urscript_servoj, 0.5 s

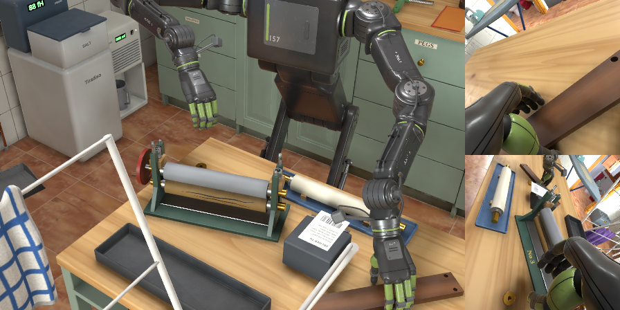R joints 105 51 -106 118 88 -45 13, 435 -99 176, 0 0 -100, 55 84 0, 38, tips 15 21 124, 21 74 125, 4 74 125, -13 75 122, -28 77 109. L joints 74 38 -89 40 57 -49 55, 667 467 17, -1 2 -100, -79 -61 0, 75, tips 15 -2 125, 21 -92 125, 4 -92 125, -13 -93 122, -27 -94 108. Torso joints 403. Base. Camera 1567 557 1011, -72 -37 -59, -45 89 0
servoj([1.8312, 0.8836, -1.8492, 2.0678, 1.5351, -0.7929, 0.2300]) # right
rq_move(154) # right
set_thumb([0.015, 0.021, 0.124]) # right
set_index([0.021, 0.074, 0.125]) # right
set_middle([0.004, 0.074, 0.125]) # right
set_ring([-0.013, 0.075, 0.122]) # right
set_little([-0.028, 0.077, 0.109]) # right
servoj([1.2974, 0.6713, -1.5589, 0.7043, 1.0000, -0.8615, 0.9598]) # left
rq_move(56) # left
set_thumb([0.015, -0.002, 0.125]) # left
set_index([0.021, -0.092, 0.125]) # left
set_middle([0.004, -0.092, 0.125]) # left
set_ring([-0.013, -0.093, 0.122]) # left
set_little([-0.027, -0.094, 0.108]) # left
set_torso([0.403])
set_base([0.000, 0.000, 0.0000])

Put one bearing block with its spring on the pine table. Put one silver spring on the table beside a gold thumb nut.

servoj([1.8192, 0.8421, -1.7512, 1.8431, 1.8569, -0.8910, -0.3207]) # right
rq_move(153) # right
set_thumb([0.015, 0.020, 0.124]) # right
set_index([0.021, 0.073, 0.125]) # right
servoj([1.3753, 0.8132, -1.5144, 0.9535, 1.0541, -0.9175, 0.7885]) # left
rq_move(121) # left
set_thumb([0.015, -0.014, 0.125]) # left
set_index([0.021, -0.079, 0.125]) # left
set_middle([0.004, -0.078, 0.125]) # left
set_ring([-0.013, -0.080, 0.122]) # left
set_little([-0.028, -0.080, 0.109]) # left
